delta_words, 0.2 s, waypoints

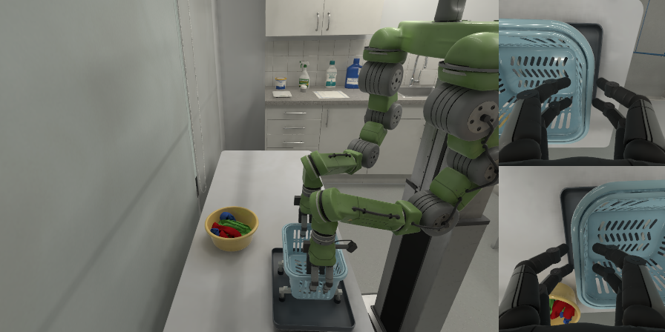R 188 666 807, -3 100 -1, -7 -2 -100, 34, tips 19 -26 146, 18 24 146, -18 24 146, -18 -23 146. L 179 664 588, -2 100 -1, -6 -1 -100, 37, tips 19 28 146, 18 -24 145, -18 -25 145, -18 25 146. Base. Camera 821, -1 45 89, 100 2 0

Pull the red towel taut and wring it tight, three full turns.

R right 0 open 11t500495500i500507501m500506501r500493500 L left 1 away 1 tipaway 0 open 9t500502501i500494501m500494501r500505501 B500500500
